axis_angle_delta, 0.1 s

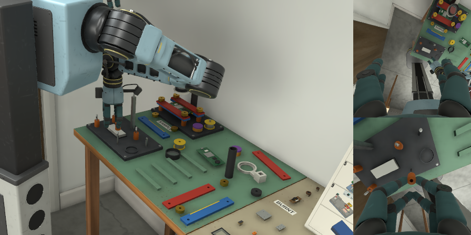R 266 -59 94, 0 0 -100, -73 -69 0, 11, tips 18 -14 130, 19 13 130, -19 6 131, -19 -4 131. L 398 108 439, 0 0 -100, 0 -100 0, 112, tips 19 66 131, 19 -66 131, -19 -66 131, -19 66 131. Base. Camera -737 -825 759, 79 42 -45, 50 -86 8

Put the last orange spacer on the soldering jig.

right position: 0.1 0.0 -0.5; gripper: 0.0; thumb: 0.0 1.7 -0.8; index: 0.0 -2.8 -1.5; middle: 0.0 -2.6 -1.7; ring: 0.0 2.7 -1.8
left position: 0.0 0.0 0.0
base: 0.0 0.0 0.0
